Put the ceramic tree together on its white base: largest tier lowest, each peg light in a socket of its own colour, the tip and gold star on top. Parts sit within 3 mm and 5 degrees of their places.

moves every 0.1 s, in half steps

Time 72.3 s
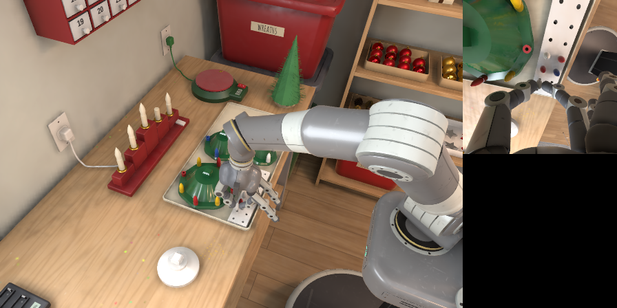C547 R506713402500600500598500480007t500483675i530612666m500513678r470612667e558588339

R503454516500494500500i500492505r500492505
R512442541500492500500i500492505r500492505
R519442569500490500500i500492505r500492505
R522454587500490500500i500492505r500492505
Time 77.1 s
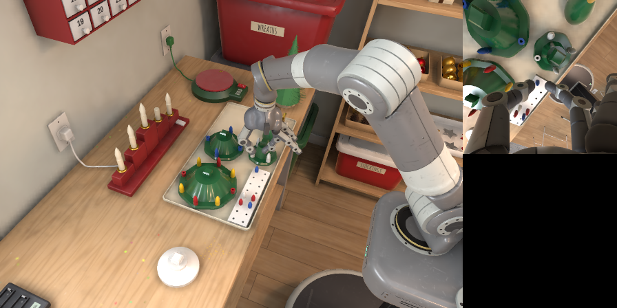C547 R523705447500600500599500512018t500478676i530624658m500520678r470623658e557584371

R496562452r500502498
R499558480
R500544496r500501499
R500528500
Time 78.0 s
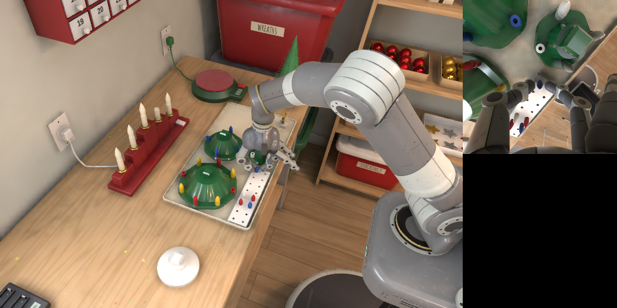C547 R522717442500600500599500512018t500478676i530624657m500520678r470624657e552588370

R500500500500498500500t500504500m500496500
Rt500504500m500496500
R500498500t500504500m500496500
R500486500t500504500m500496500
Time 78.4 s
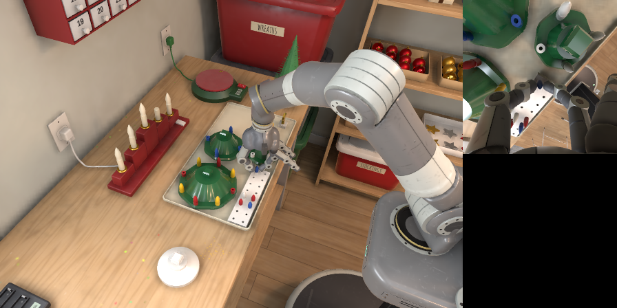C547 R522717442500600500599500513011t500482676i530624657m500516678r470624657e552588370

R500476500500502500500t500501500m500499500
R500482500t500502499i500499501m500496498r500499501
Rt500504498i500496504m500491496r500494505
Rt500507497i500493506m500488495r500493506
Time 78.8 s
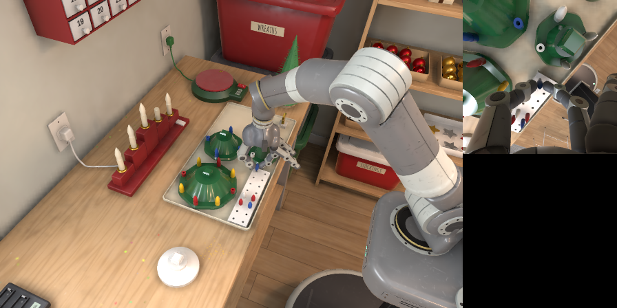C547 R522714442500600500599500512009t500483676i530623659m500515677r470622659e554586369

Ri500491507r500492506
R502496500500498500500i500490508r500492506
R500480502500492500500i500493505r500492506
R496460508500486500500i500497502r500492505
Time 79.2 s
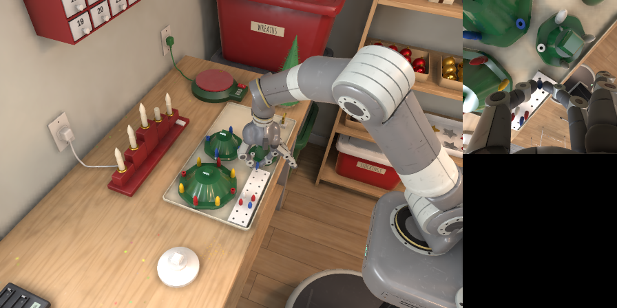C547 R522711443500600500599500516008t500483675i530610669m500514677r470612666e555585369

R485446529500474500500i500498501r500492505
R474446549500464500500i500497502r500492505
R463462570500462500500i500496502r500492505
R458484578500460500500i500496503r500492505
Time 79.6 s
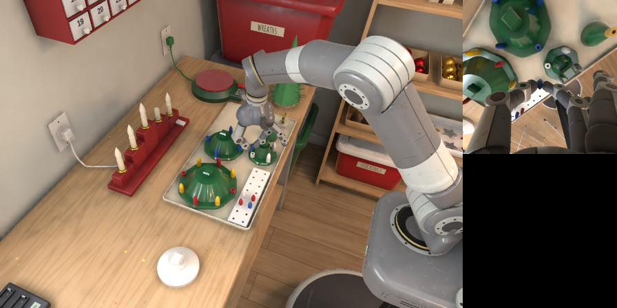C547 R517701453500600500593500537008t500483675i530607671m500514677r470604672e557584375

R458506578500460500500r500492504
R461522572500464500500i500497501r500494503
R476530547500472500500i500502499
R489532521500482502500r500497501
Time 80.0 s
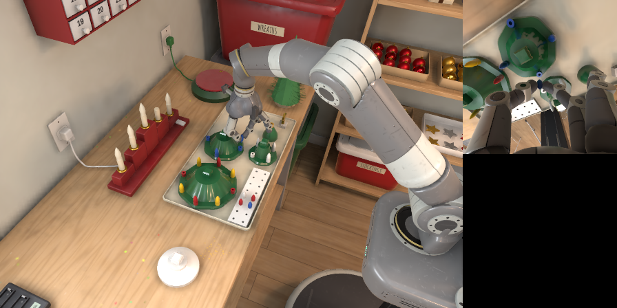C547 R509705467501600500579499561008t500483675i530602674m500514677r470597676e550593388

R496520504
R500506500500498502500
hold
hold
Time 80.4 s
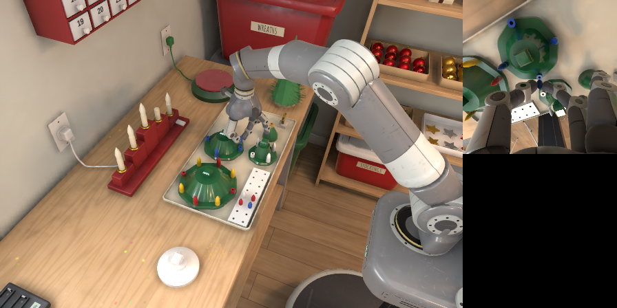C547 R509707468500600499577500564008t500483675i530606672m500514677r470594676e550594390

R500508500
R500518500
R500522500
R500516500
